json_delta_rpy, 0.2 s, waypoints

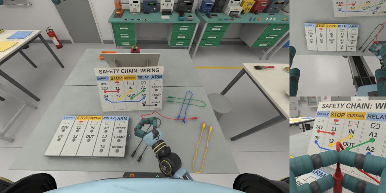R 359 16 1031, 85 52 -4, 52 -86 0, 0, tips 19 -5 108, 19 6 108, -19 12 108, -19 -11 108. L 470 271 1467, 0 0 -100, 0 -100 0, 112, tips 19 66 131, 19 -66 131, -19 -66 131, -19 66 131. Base. Head 0 53. Camera 127 0 1524, 61 0 -80, 0 -100 0

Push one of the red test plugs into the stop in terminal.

{"right": {"position": {"x": -0.4, "y": 0.7, "z": 0.2}, "thumb": {"thumb_x": 0.0, "thumb_y": 5.8, "thumb_z": -4.1}, "index": {"index_x": 0.0, "index_y": -8.6, "index_z": -6.6}, "middle": {"middle_x": 0.0, "middle_y": -8.9, "middle_z": -6.0}, "ring": {"ring_x": 0.0, "ring_y": 8.0, "ring_z": -5.2}}, "left": {"position": {"x": -0.6, "y": 1.0, "z": 0.1}}, "base": {"forward": 0.1, "left": 6.7, "turn_left": 0.0}}
